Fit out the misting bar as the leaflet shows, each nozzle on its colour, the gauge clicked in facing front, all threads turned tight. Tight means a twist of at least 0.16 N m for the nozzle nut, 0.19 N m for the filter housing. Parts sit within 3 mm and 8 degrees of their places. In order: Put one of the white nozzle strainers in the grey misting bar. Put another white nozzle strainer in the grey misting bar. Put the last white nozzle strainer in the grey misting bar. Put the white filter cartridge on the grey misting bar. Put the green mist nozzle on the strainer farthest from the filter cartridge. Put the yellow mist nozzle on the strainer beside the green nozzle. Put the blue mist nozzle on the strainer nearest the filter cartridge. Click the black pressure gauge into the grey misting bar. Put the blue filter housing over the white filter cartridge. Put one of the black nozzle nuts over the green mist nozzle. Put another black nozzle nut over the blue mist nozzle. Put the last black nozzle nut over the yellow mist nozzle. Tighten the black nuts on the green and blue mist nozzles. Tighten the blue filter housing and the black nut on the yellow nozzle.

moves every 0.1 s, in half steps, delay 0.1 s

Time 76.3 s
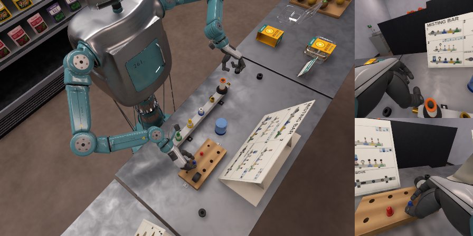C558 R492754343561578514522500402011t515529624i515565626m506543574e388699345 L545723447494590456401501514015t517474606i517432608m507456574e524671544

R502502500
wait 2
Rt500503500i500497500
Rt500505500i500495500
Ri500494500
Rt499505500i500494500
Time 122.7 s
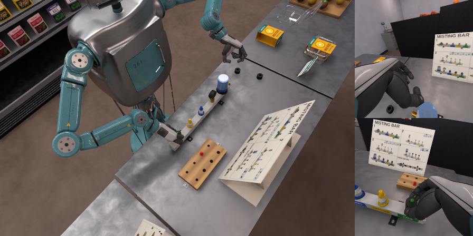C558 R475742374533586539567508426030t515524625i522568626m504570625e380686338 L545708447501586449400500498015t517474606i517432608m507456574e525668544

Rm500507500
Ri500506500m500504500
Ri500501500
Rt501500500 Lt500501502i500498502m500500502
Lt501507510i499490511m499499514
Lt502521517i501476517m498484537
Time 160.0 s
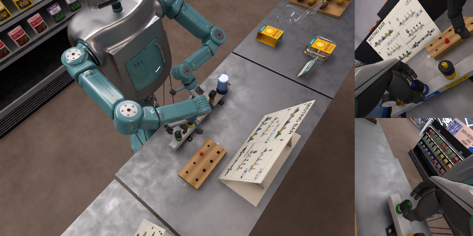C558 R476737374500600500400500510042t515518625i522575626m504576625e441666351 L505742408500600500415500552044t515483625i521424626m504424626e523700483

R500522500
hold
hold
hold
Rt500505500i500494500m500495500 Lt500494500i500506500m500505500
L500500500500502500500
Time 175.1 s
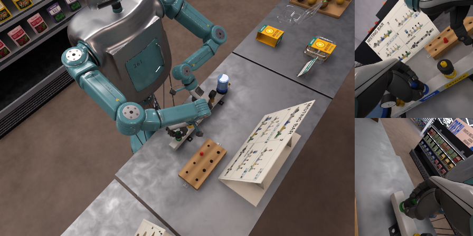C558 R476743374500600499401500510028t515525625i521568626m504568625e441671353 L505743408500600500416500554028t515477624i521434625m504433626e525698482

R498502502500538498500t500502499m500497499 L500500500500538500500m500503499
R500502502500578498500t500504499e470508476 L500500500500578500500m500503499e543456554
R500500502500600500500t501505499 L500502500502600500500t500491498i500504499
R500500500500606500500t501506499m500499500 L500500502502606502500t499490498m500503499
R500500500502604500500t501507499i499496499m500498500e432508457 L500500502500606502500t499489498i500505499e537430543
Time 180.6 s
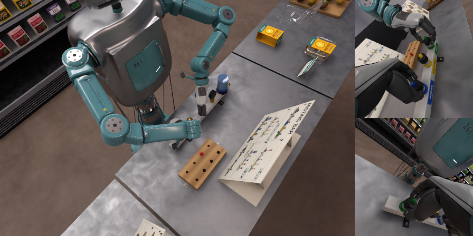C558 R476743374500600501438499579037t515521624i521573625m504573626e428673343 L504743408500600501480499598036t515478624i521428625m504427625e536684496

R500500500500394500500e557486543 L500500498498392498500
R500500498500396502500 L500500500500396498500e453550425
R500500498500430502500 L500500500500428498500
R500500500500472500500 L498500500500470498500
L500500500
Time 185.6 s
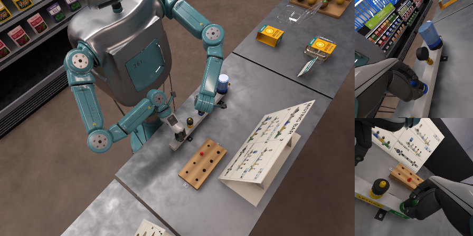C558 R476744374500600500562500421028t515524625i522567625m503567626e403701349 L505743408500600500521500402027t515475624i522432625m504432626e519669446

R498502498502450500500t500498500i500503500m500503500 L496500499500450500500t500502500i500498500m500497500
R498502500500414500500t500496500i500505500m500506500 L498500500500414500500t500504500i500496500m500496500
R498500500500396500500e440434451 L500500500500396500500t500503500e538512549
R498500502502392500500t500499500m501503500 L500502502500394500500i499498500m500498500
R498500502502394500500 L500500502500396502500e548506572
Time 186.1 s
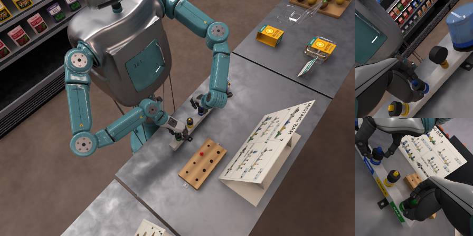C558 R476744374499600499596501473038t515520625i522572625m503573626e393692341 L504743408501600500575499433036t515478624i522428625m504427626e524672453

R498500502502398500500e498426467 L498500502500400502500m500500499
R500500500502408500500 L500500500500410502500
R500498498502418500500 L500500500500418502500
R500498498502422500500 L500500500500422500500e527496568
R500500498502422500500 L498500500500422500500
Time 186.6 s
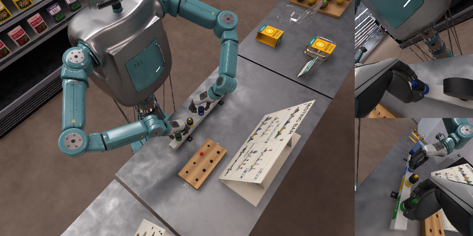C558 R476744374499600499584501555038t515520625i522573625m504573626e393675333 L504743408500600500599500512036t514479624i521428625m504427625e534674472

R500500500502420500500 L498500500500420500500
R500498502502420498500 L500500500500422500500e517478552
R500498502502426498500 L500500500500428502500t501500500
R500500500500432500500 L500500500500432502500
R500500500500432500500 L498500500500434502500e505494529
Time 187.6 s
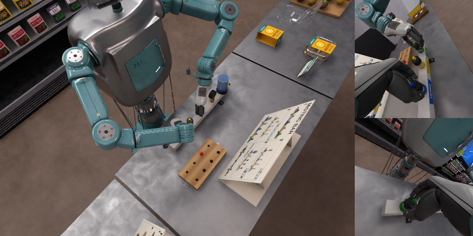C558 R475744374500600500463500593038t515520625i522573625m504573626e420676340 L503743409500600501510499600036t515479624i521428625m504427625e538677496

R502500498500398500500 L505498495498396500500
R500500500500394500500e568484543 L503500496500392500500
R500500500498394500500 L500500498500392498500
R500500500498406500500 L500500500500406498500
R500500500500446500500 L498500500500444498500
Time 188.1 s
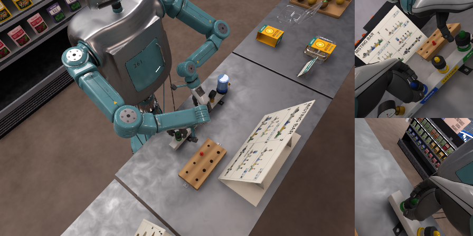C558 R476744374500600500403500524038t515520625i522573625m504573626e438672351 L504743408499600500424499565036t515479624i521428625m504427625e528695487

R502500500500482500500
hold
hold
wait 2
L500502500
hold
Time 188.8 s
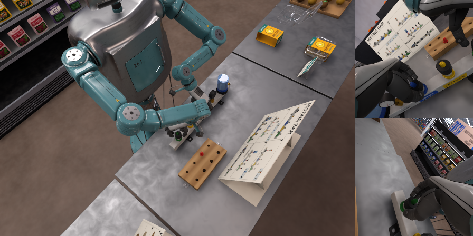C558 R476744374500600500400500509038t515520625i522573625m504573626e440672353 L504743408500600500415500553036t515479624i521428625m504427625e524699482

hold
R498500500500502500500t500503500m500498500 Lt500499500
Rt500507500i500496501m500494500 Lt500495500i500504500m500504500
R500500500500502500500 L502500502500502500500
Rt500506500i500495500m500494500 Lt500495500i500504500m500504500
R500500500500502500500t500500499i500493500m500494500 L502500500500502500500t500496500i500504500m500504500
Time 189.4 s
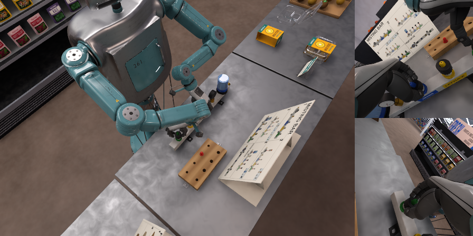C558 R476744374500600500401500510029t515525625i522570626m504569626e440672353 L504743408500600500415500553030t515476624i521431625m504430625e524699482

R498500500500510500500i500493499m500499499 L502500500500510500500t500501500i500502500m500504500
R498500500500546500500t500505499i499498499m500499499e486502487 L502500500500546500500i500499500m500505500e529472532
R500500500500584500500t501511499i499497499m500498499 L500500500500584500500t500495499i500502500m500499500
R502498500500602500500t502512498 L500500502500602500500t500490498i500505499m500500499
R500500502500606498500t502510498i500495499m500497499e438510459 L498500502500606500500t500487497i500507498m500500499e543432554
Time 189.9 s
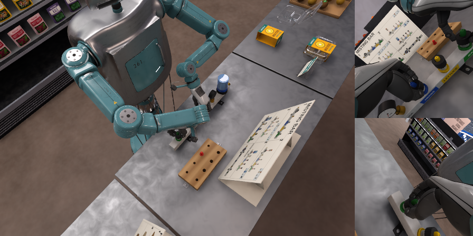C558 R475744374500600499409500542026t514526625i521567626m504566625e437673350 L504743408500600500437500578028t516476625i521432625m504434625e529694489

R500500502500606498500m500496498 L500500502500606500500m500503499
R500500502502602500500 L500500500500604502500
R500500500502588500500i499494498e429502465 L500500500500590502500e527420485
R500498500500576500500 L502498500500574502500
R500498500500568500500 L502498498500568502500
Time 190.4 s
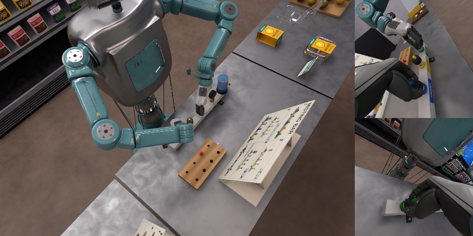C558 R475744374500600500479500598025t516526625i522567626m504566625e419675339 L504744409500600500525500597025t516473624i521434625m504433625e539675495

R502498500500568500500t500510498 L502500498500568500500
R502500500500570500500 L502500498500570500500e493518472
R502500500500570498500m500496499e444486484 L500498498500572500500e486544475
R502500500500572498500i500493498 L500498498500574502500
R502500498500576500500t501511497 L500498498500576500500t497490498
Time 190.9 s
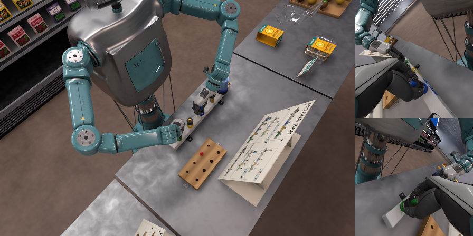C558 R475744374499600499542501591025t515526625i521567625m504566625e403673334 L504744409500600500577500564025t517473624i521433625m504433625e539673488

R500500498502578500500 L498498498500578500500
R500500500502578500500t501512497e455524502 L498498498500580500500
R502500502500578500500e451560516 L498498498500580500500
R502500500500582500500e456582529 L498498498502584498500
R502500498500594498500 L498500498502594498500
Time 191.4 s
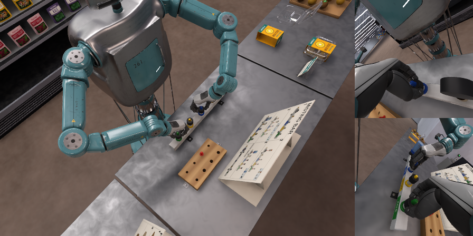C558 R475744374499600500591501542025t515527624i522567625m504566625e392677334 L505744409500600499600500498025t516473624i521433625m504433625e534676472

R503500496498592498500 L498498498500590500500
R503498496498558498500 L498498498502556500500
hold
R502498498500504500500
L496498499
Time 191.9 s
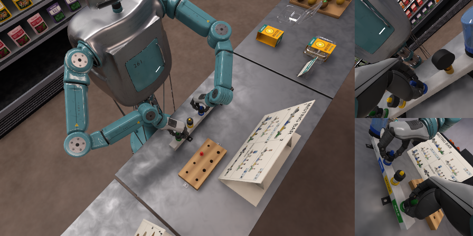C558 R476744374500600500599500485025t515526624i522567625m504566625e389690340 L505744409499600500583500444025t516473624i521433625m504433625e526675458

hold
L500500500500500500500
hold
hold
hold
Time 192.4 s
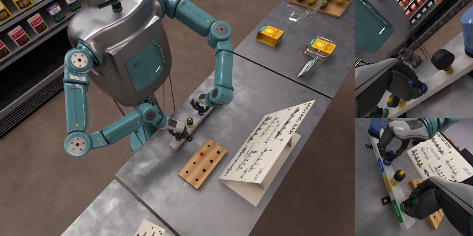C558 R476744374500600500599500485025t515526624i522567625m504566625e389690340 L505744409499600500583500444025t516473624i521433625m504433625e527675458

Rt501509498i499495499 L496498499t498493498i500505499
R503498496500498500500t500503500i500498500m500499500 L494498499t499498500i500502500m500501500
Rt500499500i500501500m500501500 L494498497500500498500t500501500i500499500m500499500
R503498496498490500500i500502500m500502500 L494498497500492498500t500501500i500498500m500498500
R500502498500454502500t500499500i500503500m500503500 L494498499500456500500t499501500i500498500m500497500
R498502502499416504500t500499499i500503500m500503500e505438470 L496500501500418500500t499501500i500498500m500497500e535508567
R500500502500408500500t500496499i500505500m500505500e525416464 L500500502500410500500t499503500i500497500m500497500
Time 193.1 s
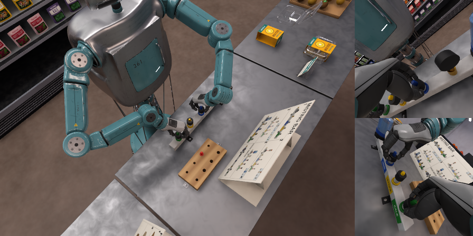C558 R476744374500600500600500500029t515523625i522568625m504567625e388688339 L504743408500600499590499456030t516476625i522431625m504431625e528676461

R500500500502416500500t500497500i500503500e540416471 L500500502500416502500t500502499i500498500
R499500496502422500500m500503500e546434482 L500502502500422502500t501502499
R501498496500424500500i499500500 L500500500500424500500m500499500
R500500498500424500500 L498500502500424500500t500501500
R500500500502422500500t500501500 L500500500500422502500i500499500e516486558
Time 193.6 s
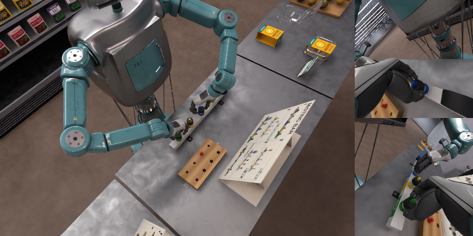C558 R476744374500600499572501569037t515520625i522572625m504573625e398671333 L504743408501600500595499531035t516479624i522429625m504428625e536677480

R500500502502420500500 L500502500500422502500
R500500502500420500500 L500500500500422500500
R500500500500420500500 L498500500500420500500e498522546
R500500500500418500500 L496498499498418502500e481566551
R500498500500416500500 L500500500498414502500e466588545
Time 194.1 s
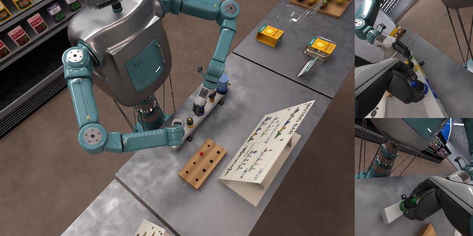C558 R476744374500600500507500600037t515521625i521572625m504573625e412674337 L504744408501600501551499586037t516480624i522428625m504427625e538675493

R500500500498406502500 L504500499500406500500
R498500498498398502500e584490543 L505500497500396500500
R500500498500394500500 L503498496498390498500
R500500498500392500500 L503500496498390498500
R500502500498392500500e556486538 L502500498498392498500
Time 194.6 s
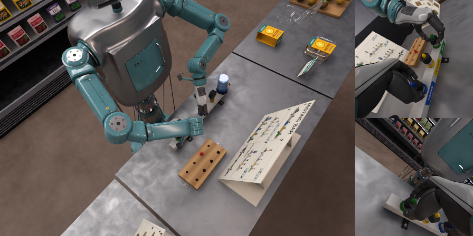C558 R476743374500600500427500569037t515521625i521572625m504573625e432673346 L504743408500600500465500594037t516480624i522428625m504427625e529696497

R500500498498402500500 L500500500500402500500
R500500498500442502500 L500500500500440498500
R500500500500480500500 L500500500502478498500
L500502500
hold
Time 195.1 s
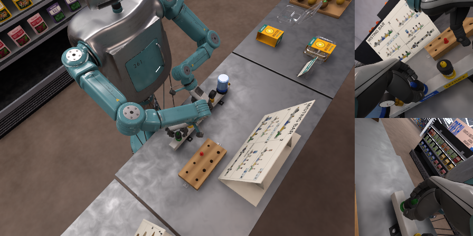C558 R476744373500600500400500509037t515521625i521572625m504573625e441671353 L504743408500600499415501552037t516480624i522428625m504427625e518707486

Rt500505500i500497500m500496500 Lt499497500i500503500m500503500
Rt500506500i500495500m500495500 Lt499495500i500505500m500505500
R500502500500502500500t500506500i500495500m500495500 L500502500500502500500m500505500
Rt500505500i500495500m500495500 Lt500496500i500505500m500505500
R500502502500502500500t500501500i501500500m500495500 L500502500502502500500t500496500i500505500m500505500
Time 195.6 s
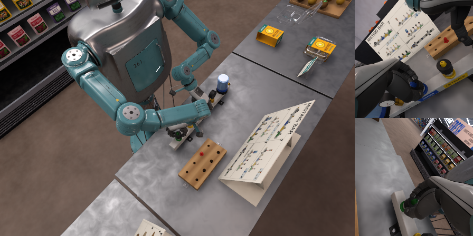C558 R476744373500600500400500510028t515526625i521569625m504568625e440671353 L504743408500600499415500553029t515476624i522432625m504431625e518707485

R500502502500502500500t500505498i500497499m500499499 L502502500502502500500t500501500i500502500m500501500
R500502502500512500500t501511497i500493498m500498498 L502502500500512500500t501495499i499503499m500502499
R500502502500544500500t501517495i499490497m500496498 L500502500500544500500t501487497i499507498m500504498
R498500502500578500500t501513497i499492498m500497499e470508476 L498502500500578500500t501482495i499509497m500505498
R498500502500592500500t501513497 L500502500500594500500i500509497
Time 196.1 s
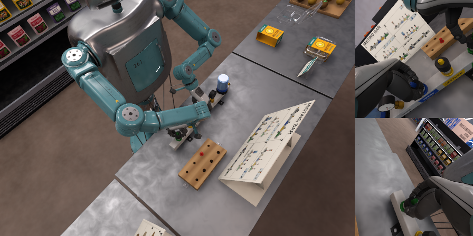C558 R476744374500600500403500525025t515527624i522567625m504566625e439672352 L504744408500600500424500565025t516475624i521434625m504434625e520705488

R500500502500594500500t501515496i499491498m501497499 L500502502500596500500t500483495i500510497m501505498e552438552
R500500502500596500500t501517496m501496499 L502500500500596500500
R500500502500596498500t501518495i499490498e430504459 L502500500500596502500
R500500502500592498500i499490497 L502502500500594502500
R500500502502590498500 L500500500500592502500
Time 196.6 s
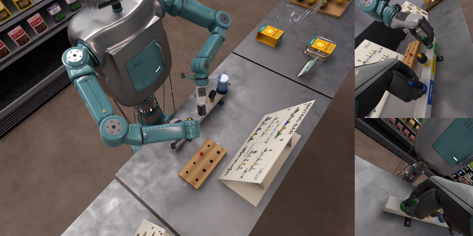C558 R475744374500600499457501590024t515527624i521567625m504566625e424674342 L504744408501600501501499600024t516474624i522435625m504434625e532690499

R502502502502588500500e426500471 L502500500500588502500
R502500500500584500500 L502500498500586500500
R502500500500586500500 L502500498500588500500
R502502500500592498500 L502500498500592500500
R502502500500588498500e446476484 L502500498500590502500
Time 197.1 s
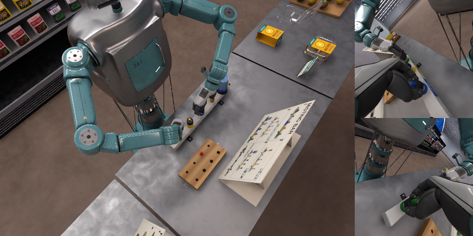C558 R475744374499600499527501596024t515527624i521567625m504566625e405674335 L504744409501600500567499574024t516474624i522435625m505434625e537680491

R502502498500580498500 L500500498502582502500
R504502501502572500500t504517495m500495498e464510500 L501500496502574500500
R504500501502562500500 L501500496500564500500t497484496m500505499
R502500498500554498500t508518495 L500500498500554500500
R504500499500550500500 L500500498500550500500
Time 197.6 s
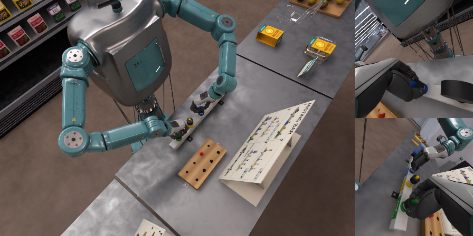C558 R475744374499600500587501549025t511527624i521566625m505567625e394673333 L504744409500600500600500504023t520473624i522435625m504435625e533680475

R502500498500550500500 L498500498500550498500t493484495e482490450
R503500496500550500500 L498500498500550498500
R503500496500550498500 L500500498502550500500t492484495
R503500494498550498500t509518495i499492498 L500500500502550500500e479486456
R503500494498544500500 L500500500500544498500t491485495
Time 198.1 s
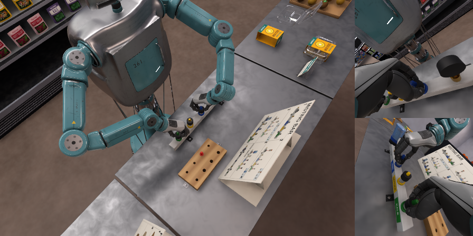C558 R476744375500600500600500507024t512527624i522565625m504567625e390681335 L505744409500600500592500461023t520473624i521434625m504435625e528679463

R503500494500528500500 L499500496500528500500
R503500494 Lt490486496m501506498
Rt512519495
hold
L497500495498504500500
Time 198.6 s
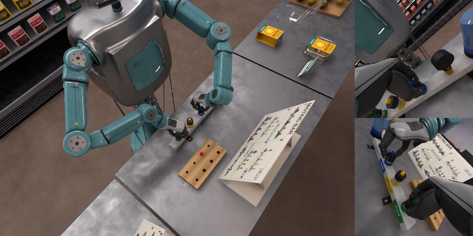C558 R476744375500600500599500487024t511527624i522565625m504567625e391685337 L505744409500600501582500443021t520472624i522436625m504434625e526677458

L497500495498514500500
L497500493500526500500
L495500493500532500500
L495500495500530500500
L497500495500518500500
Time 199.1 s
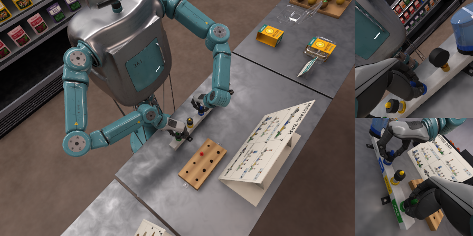C558 R476744374500600500599500486024t514526624i522566625m504566625e391685337 L505744409500600501573500432021t521472624i522436625m504434625e524677456

hold
hold
Rt508514497i499493498m500498499 Lt492491497i500506498m501505498
R502502500500500502500t502504500i500498500m500499500 Lt498497500i500502500m500502500
Rt500499500i500501500m500501500 L495500495498500500500t500501500i500499500m499500500
Rt500499500i500502500m500502500 L495500495t499502500i500499500m500499500
